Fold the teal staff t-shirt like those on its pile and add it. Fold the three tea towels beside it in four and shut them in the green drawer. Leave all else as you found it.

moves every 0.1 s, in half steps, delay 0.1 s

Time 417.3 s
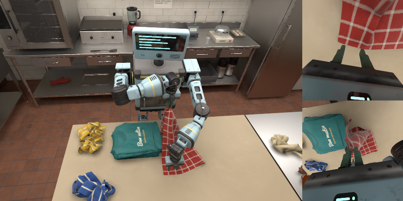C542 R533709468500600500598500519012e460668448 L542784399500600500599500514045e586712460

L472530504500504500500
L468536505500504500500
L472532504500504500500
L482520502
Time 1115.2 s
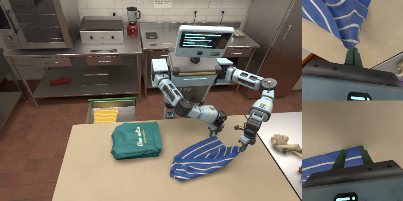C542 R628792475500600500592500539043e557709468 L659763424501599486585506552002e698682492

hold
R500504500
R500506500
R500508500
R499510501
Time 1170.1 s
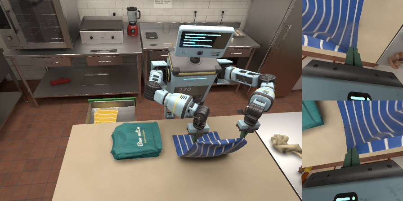C542 R567725413501600495599500510002e505669460 L643725421501600495599500511002e687669487

hold
hold
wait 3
R499510501 L499510504
R497522506 L497522509
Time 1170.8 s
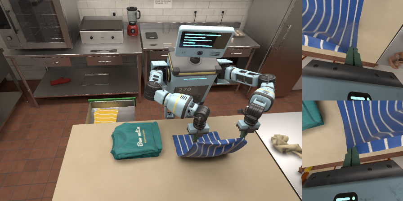C542 R567725413501600495599500510002e505669460 L643725421501600495599500511002e687669487

R496536510503498500500 L496536510
R498542514 L495542514501498501500
R496546516 L495546520
R493546519500498500500e487512499 L493546521
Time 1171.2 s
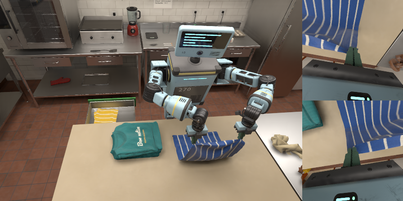C542 R567732415500600496599500511002e504672459 L642732424500600496599500512002e688672487

R495544523503498500500 L492544526503498500500
R495540526 L491542527e506508503
R494540527 L492540528
R491538530501498499500 L492538531
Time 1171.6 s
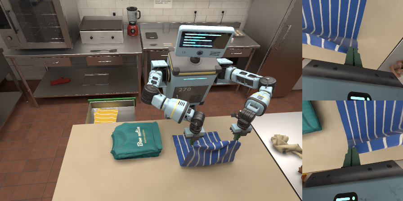C542 R566742420500600497599500512002e501675459 L641742429500600497599500513002e690675488

R492536534503498500500 L491536536503500500500
R492532537 L493532540
R493528540 L493530540
R493528540503500500500 L493530540501500501500
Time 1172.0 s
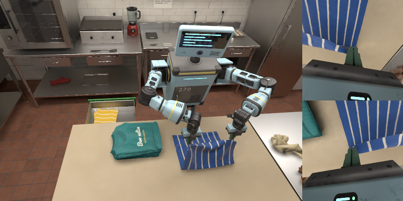C542 R564750427500600498599500513002e497678460 L639750437501600498599500513002e693678489

R493528540e487504502 L494528541
R493530543 L495528540503498500500
R494530541503500500500 L494528541
R493528540 L494530538503500500500e506504506
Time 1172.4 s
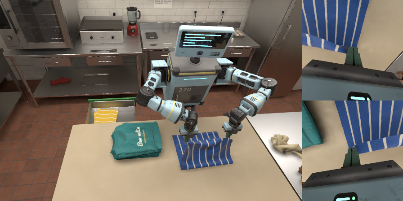C542 R563757436500600499599500513002e494680460 L637757446500600499599500513002e696681491

R491532538 L494534538
R492534537 L492534537
R494536536 L492536537
R495534534 L494534533
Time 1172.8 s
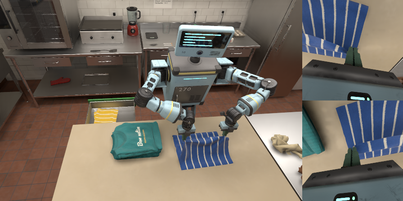C542 R561764445500600500599500513002e491683461 L636764455500600500599500513002e698683492

R494536536 L495534534
R494536536 L494536536
R495536534501498499500e499512499 L494536536
R494534533 L495536534
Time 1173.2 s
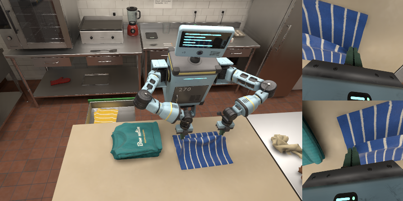C542 R560772453500600500599500513002e490687460 L635772462500600500599500513002e699687493

R495534534 L494536533
R494536536 L494534533e499514499
R494536536 L494536536e499516499
R494534533 L495534534e499520499
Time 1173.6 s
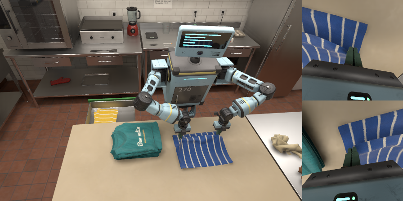C542 R559780461500600501599500514002e490691460 L633780470500600500599500513002e699691492

R495528528 L495528528e500518497
R498518520 L496520518e501512499
R499510510 L497510511
hold
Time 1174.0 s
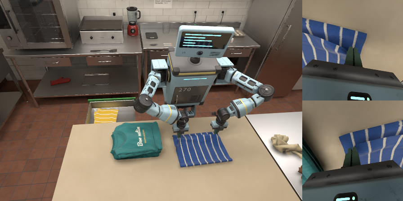C542 R558786467500600501599500514002e491695460 L632786476500600500599500513002e698695492

L500500500
hold
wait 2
R499502501499500499500 L501502501
R499504504 L502506504
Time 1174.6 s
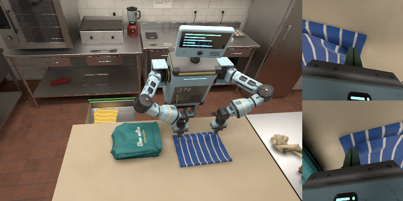C542 R558786467500600501599500514002e491695460 L632786476500600500599500513002e698695492

R499508510 L500508508
R499510510 L499510510499498501500
R497510511500502500500 L500510511
R499510513 L500510511
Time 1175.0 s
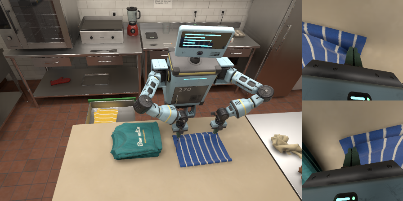C542 R557788469500600500599500513002e491696460 L632788478500600500599500514002e699696492

R499508510 L500508508
R499506507499500499512 L500506506500500500512
R499504501
R497502500500500500500 L501502501
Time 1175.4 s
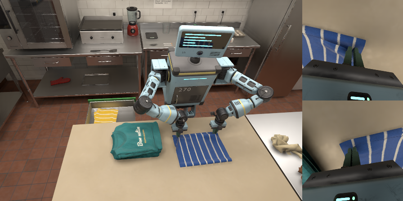C542 R557790471500600499599500513009e491698460 L632790480500600500599500514013e699698493

hold
R500500500500500500508 L501500501500500500508
R497500500 L504500501
R493500499500500500509 L507500501500500500508
